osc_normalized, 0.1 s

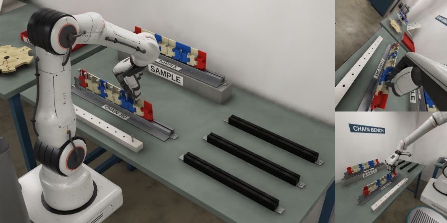R 510 161 124, 20 -5 -98, 11 99 -3, 0, tips 21 49 176, 24 77 179, 9 64 89, -14 61 80, -31 59 72. Base. Camera -471 -874 1097, 60 53 -60, 65 -76 -2

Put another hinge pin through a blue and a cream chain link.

[0.002, 0.003, -0.017, 0.008, 0.009, -0.001, 1.00, 0.000, 0.000, 0.000, 0.000, 0.000, 0.000, 0.000, 0.000, 0.000, 0.000, 0.000, 0.000, 0.000, 0.000, 0.000, 0.000, 0.000, 0.000]
